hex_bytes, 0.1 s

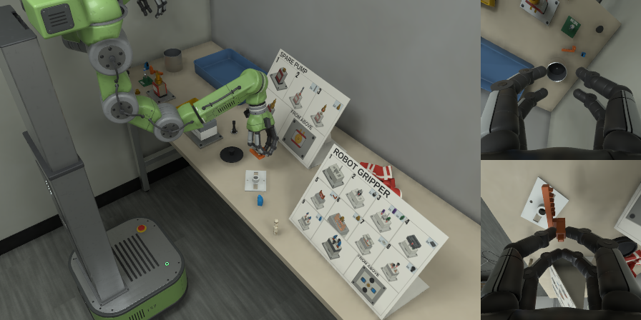R 81 1001 1138, 17 95 -25, 82 0 57, 7, tips 18 -11 146, 18 12 146, -18 6 146, -18 -4 146. L -386 805 1839, 0 100 0, -92 1 40, 40, tips 18 28 146, 18 -28 147, -18 -28 146, -18 28 146. Base. Camera 1124, 0 68 74, 100 1 0

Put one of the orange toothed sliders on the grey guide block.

8F97D3770800800800FFF800800800800800800800800800800800800800800800800800800AE7800800800800800800800800800800800800800800800
